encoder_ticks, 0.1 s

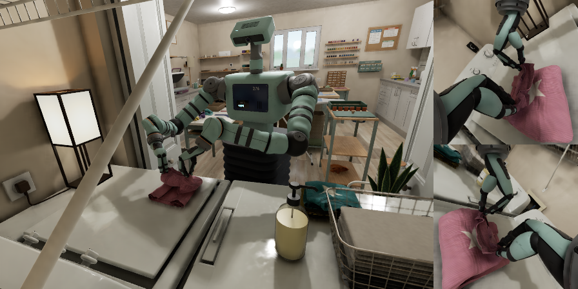R joints 39 34 -21 92 87 -80 4, 539 -138 98, 7 18 -98, 62 76 18, 0, tips 12 31 105, 19 41 105, 2 40 105. L joints 55 21 -50 94 53 -82 64, 515 -44 97, 11 -8 -99, -86 50 -14, 0, tips 13 -27 105, 18 -39 104, 4 -40 105. Torso joints 345. Base. Camera 1015 464 470, -76 -55 -35, -57 82 -6
2488,2436,1811,3091,3040,1143,2091,0,12,31,105,19,41,105,2,40,105,2679,2286,1474,3120,2647,1109,2773,0,13,-27,105,18,-39,104,4,-40,105,345,0,0,2048

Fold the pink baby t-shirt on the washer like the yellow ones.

2510,2422,1798,3044,3037,1140,2084,0,16,59,92,15,23,95,4,32,101,2680,2285,1477,3082,2661,1142,2743,0,14,-41,101,17,-31,101,3,-36,103,345,0,0,2048
